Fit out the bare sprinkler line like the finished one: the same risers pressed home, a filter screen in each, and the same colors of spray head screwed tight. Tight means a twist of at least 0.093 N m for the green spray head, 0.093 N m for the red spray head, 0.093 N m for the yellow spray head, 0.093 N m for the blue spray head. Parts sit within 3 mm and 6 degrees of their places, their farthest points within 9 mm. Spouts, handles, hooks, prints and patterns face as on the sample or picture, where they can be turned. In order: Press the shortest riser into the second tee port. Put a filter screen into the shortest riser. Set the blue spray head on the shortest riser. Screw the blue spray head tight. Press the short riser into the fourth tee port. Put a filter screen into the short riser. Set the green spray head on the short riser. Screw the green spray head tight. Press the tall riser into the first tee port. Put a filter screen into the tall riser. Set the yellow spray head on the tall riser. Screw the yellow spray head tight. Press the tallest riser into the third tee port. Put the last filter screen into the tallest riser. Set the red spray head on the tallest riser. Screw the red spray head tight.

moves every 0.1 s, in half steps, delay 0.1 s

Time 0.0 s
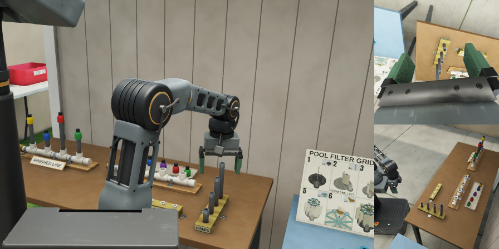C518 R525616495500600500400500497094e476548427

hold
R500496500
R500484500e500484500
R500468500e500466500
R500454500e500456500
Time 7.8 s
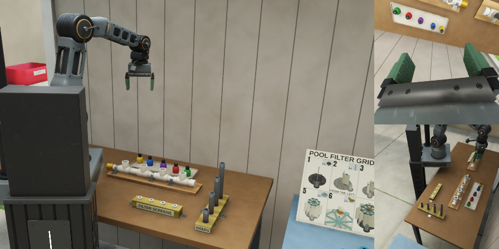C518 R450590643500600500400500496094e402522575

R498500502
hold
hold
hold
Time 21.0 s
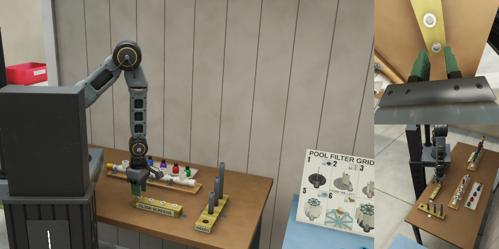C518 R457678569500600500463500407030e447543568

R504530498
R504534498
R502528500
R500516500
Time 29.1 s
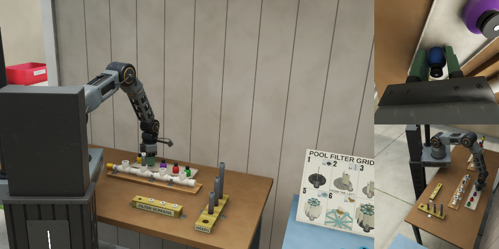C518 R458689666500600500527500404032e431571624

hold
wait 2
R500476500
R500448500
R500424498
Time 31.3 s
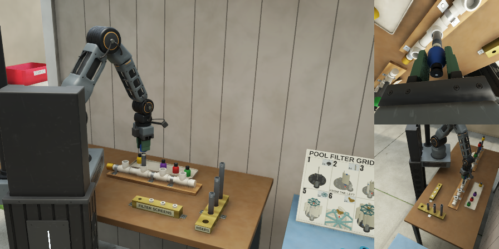C518 R454654627500600500556500417031e422533593

hold
R500512502
R500526500
R500530500
R500526500
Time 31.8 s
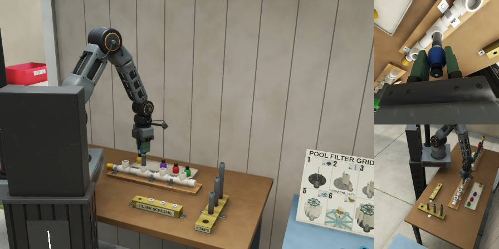C518 R454657627500600500556500417031e423535594

R500522500
R500518500
hold
R498508500
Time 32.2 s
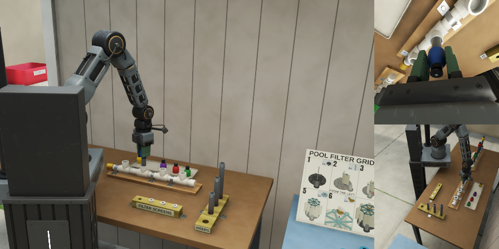C518 R455661627500600500556500417031e426537597

hold
hold
R498508500500548500500
R498508500500594500500
R498506500500614502500
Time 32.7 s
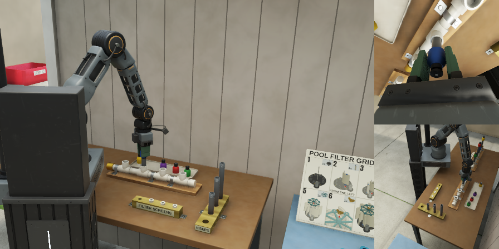C518 R455661627501600500536500407031e426537597

R498506500500614502500
R498506500500616500500
R498506500500616500500
R498506500502616502500
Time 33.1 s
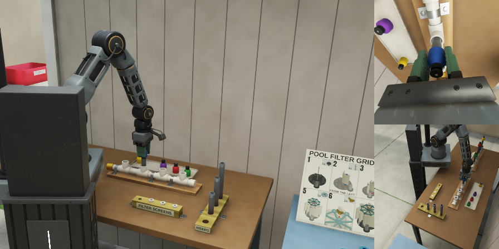C518 R455661627501600500456500410031e426537597

R498506500502616502500
R498506500500618500500
R498506500500618500500
R498504500500616500500
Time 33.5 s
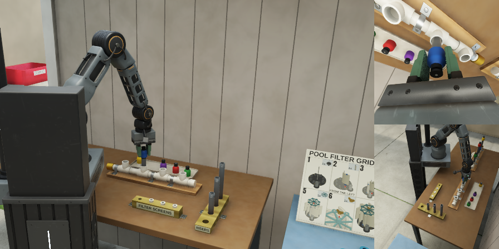C518 R455661627501600500404500472031e426537597

R498504500502616500500
R498504500502616502500
R498504500502616502500
R498504500500616502500
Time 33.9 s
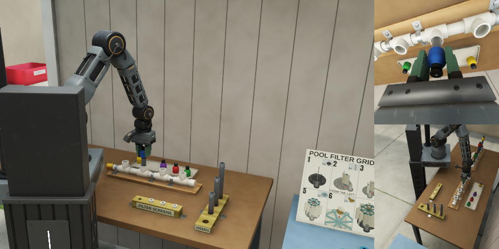C518 R455661627500600500415500552031e426537597

R498504500500616500500
R498504500500616500500
R498504500502616502500
R498502500502616502500
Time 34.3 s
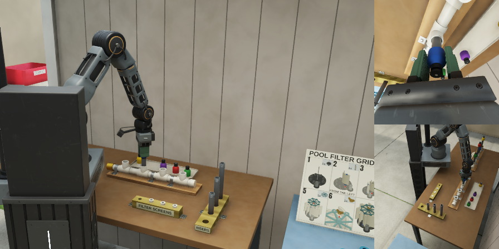C518 R455661627500600499481501598031e426537597

R498502502502618500500
R498502502502618500500
R498502502502616500500
R498502502502616500500
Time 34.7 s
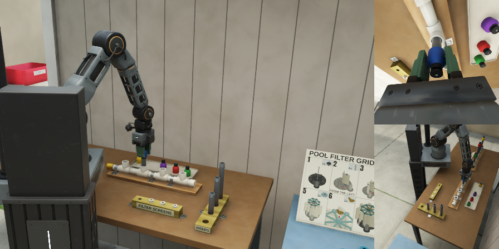C518 R455661627500600500561500580031e426537597

R498502502502616500500
R498502502502616500500
R498502502502616500500
R498500502502616500500
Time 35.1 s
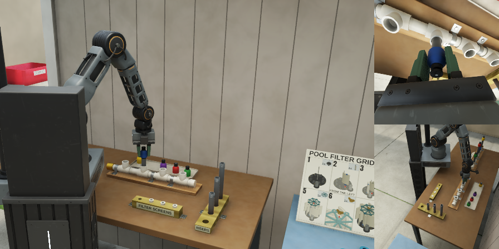C518 R455662627500600500600500509031e426537597

R498500502500610500510
R498500502500570500507
R498500500502528500500
hold
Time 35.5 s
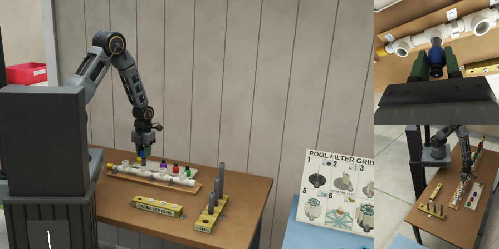C518 R455662627500600500586500450031e426537597

hold
hold
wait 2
R500500500498454500500
R500500500498406500500
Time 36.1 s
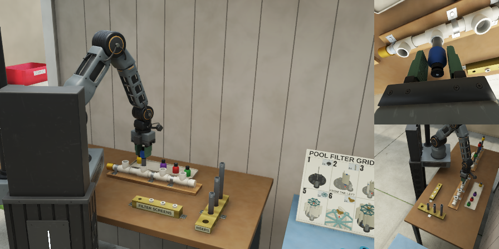C518 R454662627500600501586500449038e426537597

R500500502500386500500
R500500500500386500500
R500500500500384500500
R500500500500384500500
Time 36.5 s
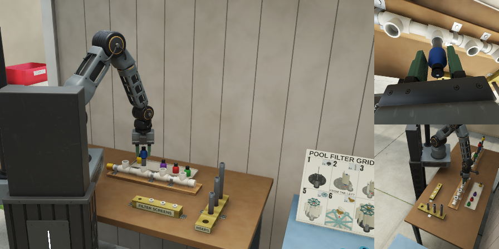C518 R454662627500600500598500520038e426537597

R500500500500384500500
R500500500500384500500
R500500500500384500500
R500500500500386500500
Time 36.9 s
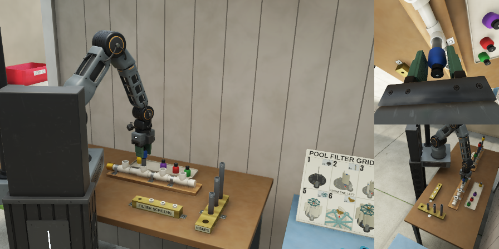C518 R454662627500600500551500586038e426537597

R500500500500386498500
R500500500500384498500
R500500500498384500500
R500500500498384500500
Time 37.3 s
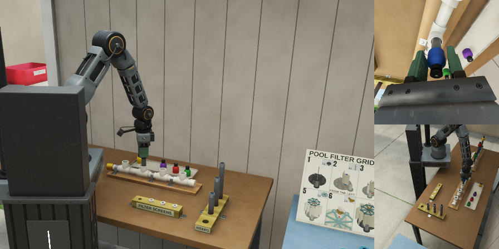C518 R454662627500600500470500595038e426537597

R500500500500384500500
R500500500500384500500
R500500500500386500500
R500500500500386500500
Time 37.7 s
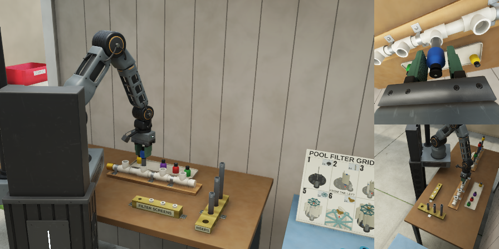C518 R454662627500600500409500542038e426537597

R500500500500384498500
R500500500500384498500
R500500500498384500500
R500500500498392500500
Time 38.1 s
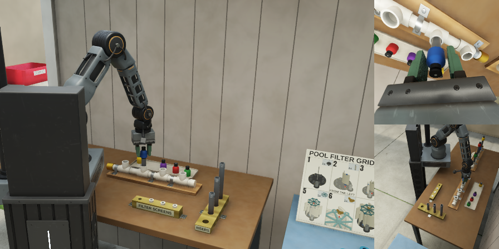C518 R454662627500600500408500461038e426537597

R500500500500432500500
R500500500500474500500
hold
R500500500500500500489
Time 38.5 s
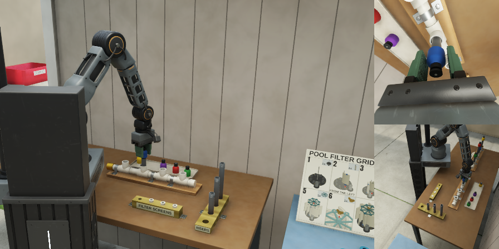C518 R454662627500600500440500420038e426537597

hold
hold
hold
hold
